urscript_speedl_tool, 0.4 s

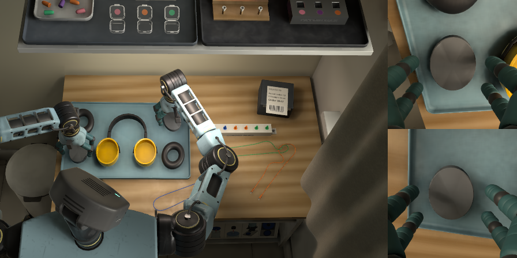R 16 1538 879, 0 100 1, -97 0 -23, 74, tips 19 -45 131, 19 45 131, -19 45 131, -19 -45 131. L -303 1540 745, 1 100 0, 100 -1 -7, 74, tips 19 45 131, 19 -45 131, -19 -45 131, -19 45 131. Base. Camera 2345, 5 88 47, 100 -6 0

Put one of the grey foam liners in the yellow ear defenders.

speedl(in_tool([0.000, -0.001, -0.001, 0.00, 0.00, 0.00]), a=5) # right
rq_move(87) # right
set_thumb([0.000, 0.000, 0.000]) # right
set_index([0.000, 0.000, 0.000]) # right
set_middle([0.000, 0.000, 0.000]) # right
set_ring([0.000, 0.000, 0.000]) # right
speedl(in_tool([0.001, 0.002, 0.016, 0.01, 0.00, 0.00]), a=5) # left
rq_move(109) # left
set_thumb([0.000, -0.013, 0.000]) # left
set_index([0.000, 0.013, 0.002]) # left
set_middle([0.000, 0.013, 0.002]) # left
set_ring([0.000, -0.013, 0.002]) # left
set_base([0.000, 0.000, 0.000])
